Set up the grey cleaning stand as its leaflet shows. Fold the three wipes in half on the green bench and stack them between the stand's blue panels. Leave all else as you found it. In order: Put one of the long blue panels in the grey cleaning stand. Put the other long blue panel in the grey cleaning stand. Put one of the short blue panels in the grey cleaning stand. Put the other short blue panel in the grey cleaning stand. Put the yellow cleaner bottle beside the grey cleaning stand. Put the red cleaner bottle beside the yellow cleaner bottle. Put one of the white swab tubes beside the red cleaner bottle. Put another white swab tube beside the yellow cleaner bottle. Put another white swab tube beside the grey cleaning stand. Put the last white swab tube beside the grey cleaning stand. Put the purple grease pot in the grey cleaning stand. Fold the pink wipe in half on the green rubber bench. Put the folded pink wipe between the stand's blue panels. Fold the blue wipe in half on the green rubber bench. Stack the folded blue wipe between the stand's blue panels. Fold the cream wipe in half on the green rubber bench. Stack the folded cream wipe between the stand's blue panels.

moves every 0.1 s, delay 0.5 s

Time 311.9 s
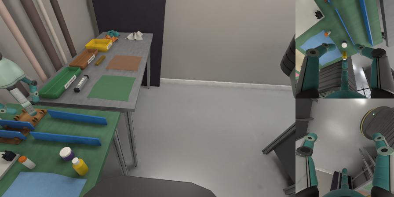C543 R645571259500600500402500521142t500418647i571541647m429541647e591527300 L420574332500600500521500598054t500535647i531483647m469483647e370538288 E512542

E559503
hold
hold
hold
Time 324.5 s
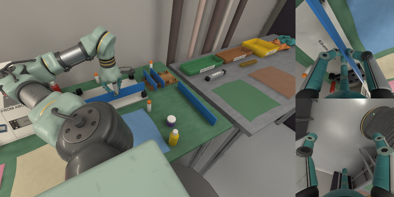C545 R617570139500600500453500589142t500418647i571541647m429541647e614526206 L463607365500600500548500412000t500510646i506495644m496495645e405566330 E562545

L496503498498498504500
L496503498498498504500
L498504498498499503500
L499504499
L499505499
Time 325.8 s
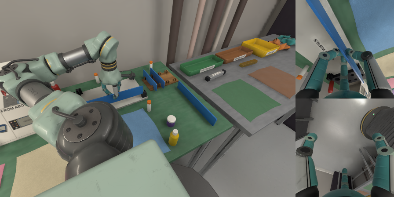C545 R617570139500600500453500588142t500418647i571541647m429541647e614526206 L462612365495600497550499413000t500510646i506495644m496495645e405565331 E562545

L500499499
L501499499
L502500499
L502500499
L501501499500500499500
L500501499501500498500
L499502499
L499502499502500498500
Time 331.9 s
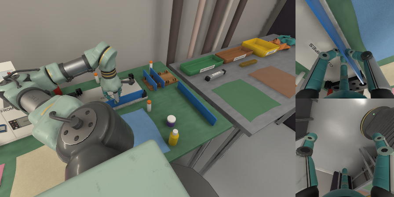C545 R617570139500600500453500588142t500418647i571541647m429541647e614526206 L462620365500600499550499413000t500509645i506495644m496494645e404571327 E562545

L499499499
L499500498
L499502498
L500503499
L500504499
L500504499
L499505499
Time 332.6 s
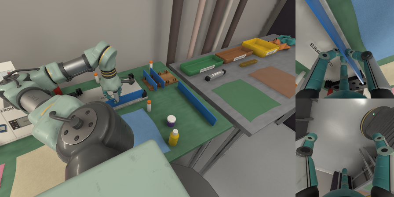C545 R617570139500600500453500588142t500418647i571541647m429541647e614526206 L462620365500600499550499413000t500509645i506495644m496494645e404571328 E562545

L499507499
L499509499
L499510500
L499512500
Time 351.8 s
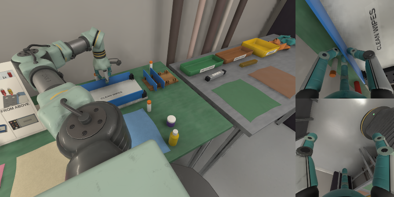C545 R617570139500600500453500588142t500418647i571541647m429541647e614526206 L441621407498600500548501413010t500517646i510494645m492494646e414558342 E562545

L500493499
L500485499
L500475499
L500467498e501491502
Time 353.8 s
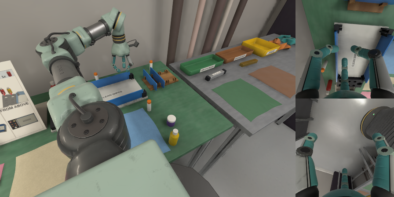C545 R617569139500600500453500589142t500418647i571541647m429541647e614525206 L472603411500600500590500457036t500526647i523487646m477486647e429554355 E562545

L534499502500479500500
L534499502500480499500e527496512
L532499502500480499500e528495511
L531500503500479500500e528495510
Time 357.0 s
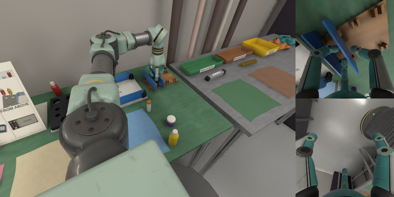C545 R617570138500600500453500588142t500418647i571541647m429541647e614526206 L514621416500600500587500548035t500525647i522487646m478487647e462556369 E562545

Lt500495500i496502500m505503500
Lt500495500i496502500m505503500
Lt500495500i496502500m505503500
Lt500495500i496503500m505503500
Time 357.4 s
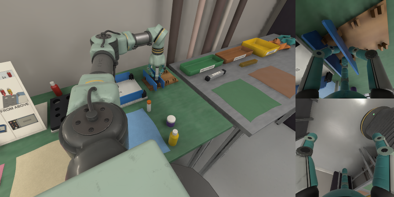C545 R617570138500600500453500588142t500418647i571541647m429541647e614526206 L514621416500600500587500548021t500518647i517490646m484491647e462556369 E562545

Lt500500499i496503500m506503499
Li496503500m506504499
Li495503500m506504499
Lt500499500i495503500
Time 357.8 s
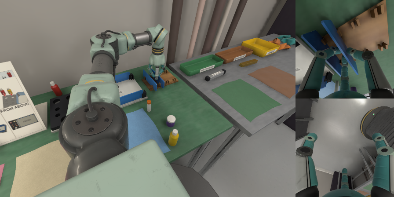C545 R617570138500600500453500588142t500418647i571541647m429541647e614526206 L514621416500600500587500548011t500513647i513492647m489493647e462556369 E562545

Lt500499500i495503500
Lt500493497i492505495m509506494
Lt500482490i478512483m523514482
Lt500472482i468518469m533520467
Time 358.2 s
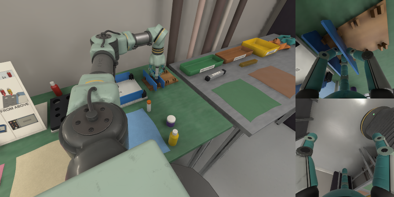C545 R617570138500600500453500588142t500418647i571541647m429541647e614526206 L514621416500600500587500548005t500514647i509495647m494495648e462556369 E562545

Lt500471480i467519466m535521464
hold
Li467518468
hold
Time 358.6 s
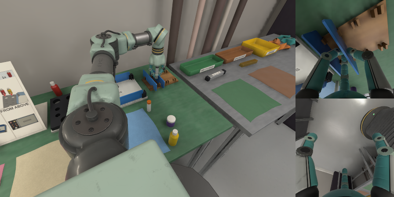C545 R617570138500600500453500588142t500418647i571541647m429541647e614526206 L514621416500600500587500548001t500513647i506497647m495497647e462556369 E562545

hold
hold
hold
hold
hold
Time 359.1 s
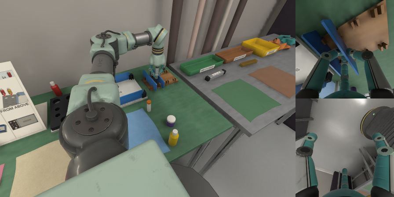C545 R617570138500600500453500588142t500418647i571541647m429541647e614526206 L514621416500600500587500548000t500512646i505497646m496497646e462556369 E562545

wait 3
L500490498
L500482498
L500472498
L499467499
L499466499
L496470497
L484475490
L468479482
L455485476
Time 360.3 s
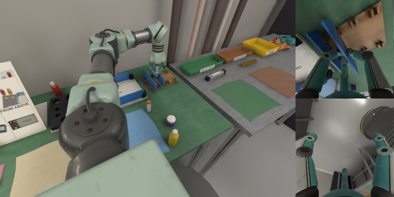C545 R617570138500600500453500588142t500418647i571541647m429541647e614526206 L514615416500600500587500548000t500512646i505497646m496497646e462554369 E562545

L450491474
L450496474
L451498473499500500500
L451499473
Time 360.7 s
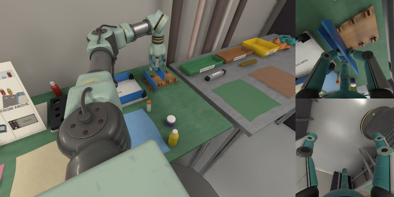C545 R617570138500600500453500588142t500418647i571541647m429541647e613526206 L509604414500600501587500548000t500512646i505497646m496497646e456552367 E562545

L449499472
L448498472e457507470
L448499472e458507468
L448498472e462509467
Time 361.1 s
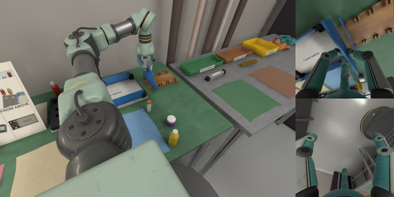C545 R617570138500600500453500589142t500418647i571541647m429541647e614526206 L492602405500600501587500548000t500512646i505497646m496497646e438554361 E562545

L449499472
L449498472
L450499473
L451498474e469500460
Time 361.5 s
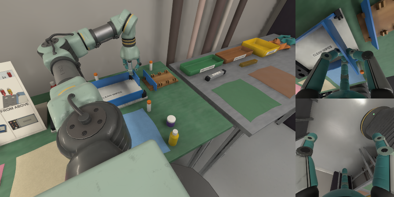C545 R617570139500600500453500588142t500418647i571541647m429541647e614526206 L476602397500600500587500548000t500512646i505497646m496497646e421556350 E562545

L452499474e473501461
L454499475e475500460
L455499476e479497463
L458499477e481497463
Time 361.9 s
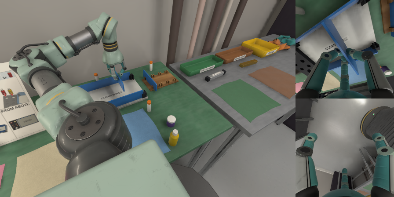C545 R617570139500600500453500588142t500418647i571541647m429541647e614526206 L458603387500600500587500549000t500512646i505497646m496497646e408558336 E562545

L460500478e485498467
L463499480e487497469
L466501481e489497471
L468505483e491502473
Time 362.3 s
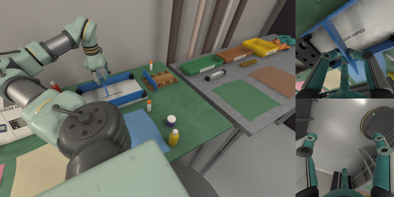C545 R617570139500600500453500589142t500418647i571541647m429541647e614526206 L441603379500600500587500549000t500512646i505497646m496497646e399558322 E562545

L471506484
L477506487
L483506490
L491503494
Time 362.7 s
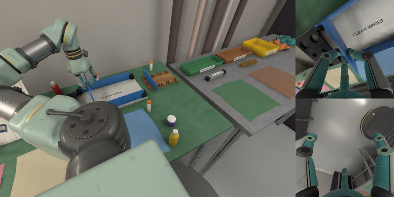C545 R617570139500600500453500588142t500418647i571541647m429541647e614526206 L426603371500600500587500548000t500512646i505497646m496497646e393557310 E562545

hold
L499499499
hold
hold
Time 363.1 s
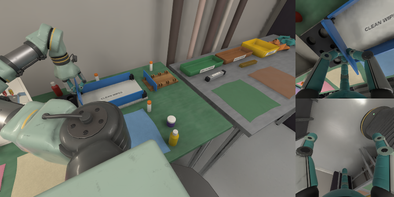C545 R617571139500600500453500588142t500418647i571541647m429541647e615527207 L417607367500600500587500549000t500512646i505497646m496497646e391559302 E562545

hold
L500501498
L500504498
L500508498
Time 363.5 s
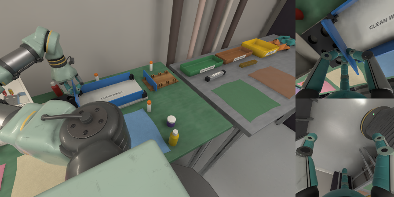C545 R617571139500600500453500588142t500418647i571541647m429541647e615527207 L416607366500600500587500548000t500512646i505497646m496497646e391558301 E562545

L499510498499500500500
L499510498
L499509499
L500507499
L500506499
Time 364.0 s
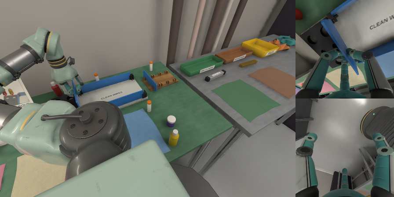C545 R617571139500600500453500588142t500418647i571541647m429541647e615527207 L416609366500600500587500549000t500512646i505497646m496497646e391559301 E562545

L500505498
L499504498
L499504499
L499505499
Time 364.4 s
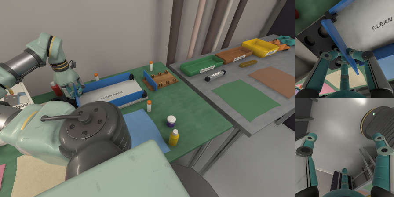C545 R617571139500600500453500588142t500418647i571541647m429541647e615527207 L416613366500600499587501548000t500512646i505497646m496497646e391561301 E562545

L499506499
L499506499e501509501
L499507499e501509501
L499507499
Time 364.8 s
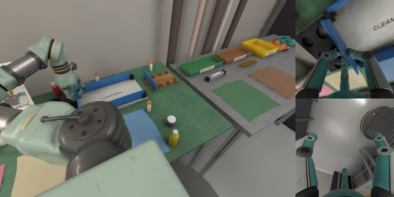C545 R617571139500600500453500588142t500418647i571541647m429541647e614527207 L416615366500600499588501548000t500512646i505497646m496497646e391562301 E562545

L499508498
L499508498
L499507498
L499505499
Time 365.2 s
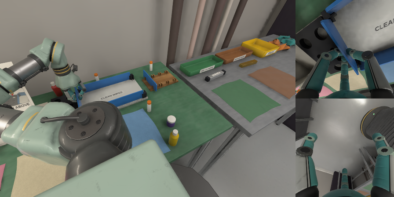C545 R617570139500600500453500589142t500418647i571541647m429541647e614526207 L416617366500600499587501548000t500512646i505497646m496497646e391565301 E562545

hold
hold
hold
hold
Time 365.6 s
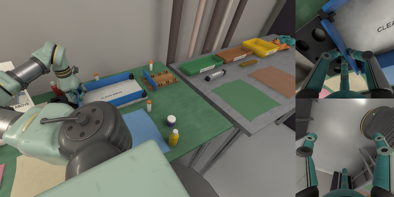C545 R617570139500600500453500588142t500418647i571541647m429541647e614526206 L416620366500600499588500548000t500512646i505497646m496497646e391566301 E562545

hold
L499499498t500485492i481511486m520512485
L499498498t500499500i499500500m501500500
Lt500501500i501499500m499499500
Lt500502500i502499500m498499500
L499499499t500503499i502499499m497499499
Lt500507499i508495499m490495499
Lt500516500i514491500m484491500
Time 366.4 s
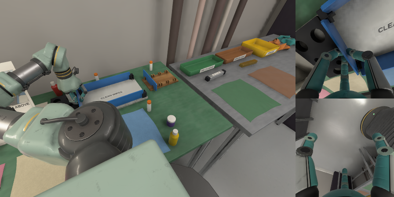C545 R617570139500600500453500588142t500418647i571541647m429541647e614526207 L416621366500600499587500548000t500512646i506497646m496497647e391566301 E562545

Lt500513500
Lt500505501i509495501
Lt500498500m496498500
hold
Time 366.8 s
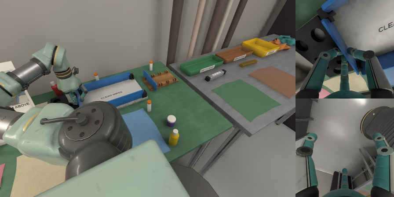C545 R617570139500600500453500589142t500418647i571541647m429541647e614526207 L416620366500600499587501549007t500516646i509496646m493495647e392566301 E562545

hold
hold
hold
L500490499
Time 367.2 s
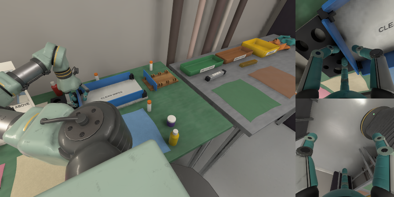C545 R617570139500600500453500588142t500418647i571541647m429541647e614526207 L416620366500600499587501548037t500529646i522487646m478487647e392566301 E562545

L500481499
L500471499
L502468500e500481506
L515471508e503485516
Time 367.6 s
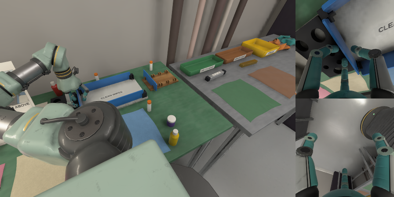C545 R617570139500600500453500588142t500418647i571541647m429541647e614526207 L416620366500600499587501548037t500527646i523487647m477487647e392566301 E562545

L530478516e508491529
L543487523e513497540
L548493526e517502545
L550498526e519504545
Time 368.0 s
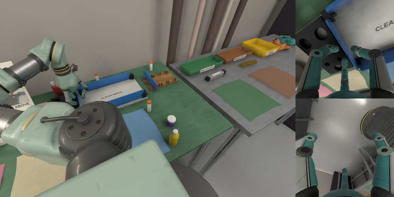C545 R617570139500600500453500588142t500418647i571541647m429541647e614526207 L416612366500600499587501549037t500527646i523487647m477487647e391561301 E562545

L550499526e523504547
L551498525e526503547
L551498525501500500500e528503545
L552498525e531500545
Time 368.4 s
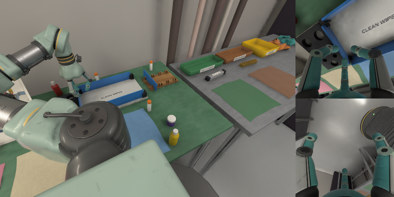C545 R617571139500600500453500588142t500418647i571541647m429541647e614527207 L429607373500600499588501548037t500527646i523487647m477487647e395559313 E562545

L552498526e533499543
L552499526e536500542
L551498525
L550498525
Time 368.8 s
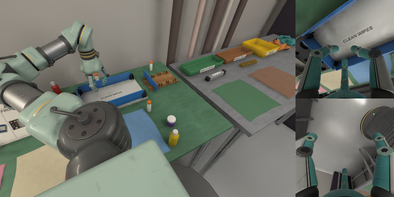C545 R617570139500600500453500588142t500418647i571541647m429541647e614526206 L445607381500600499588501548037t500527646i523487647m477487647e404560330 E562545

L549498524
L547498523501500499500
L545498521
L542498521
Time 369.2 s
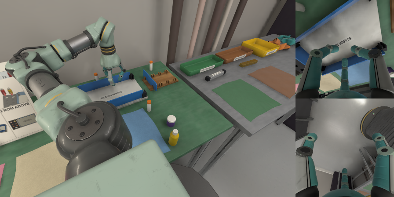C545 R617570139500600500453500588142t500418647i571541647m429541647e614526206 L464607391499600499587501549037t500527646i523487647m477487647e416559345 E562545

L541499520
L538502519
L536507518
L528515514
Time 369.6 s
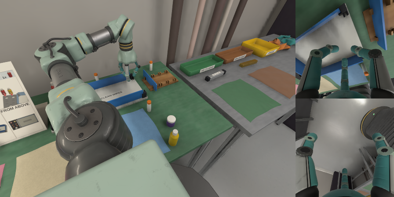C545 R617570139500600500453500588142t500418647i571541647m429541647e614526206 L481607400500600499587501548037t500527646i523487647m477487647e430556356 E562545

L520521510
L510524504
L504524501
L500521499
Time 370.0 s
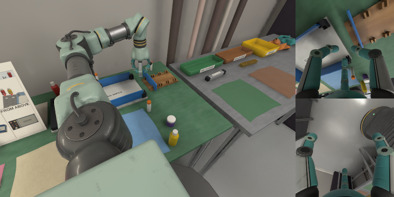C545 R617570139500600500453500588142t500418647i571541647m429541647e614526206 L496607407500600499587500549037t500527646i523487647m477487647e443554363 E562545

L499516499
hold
L500502498
hold
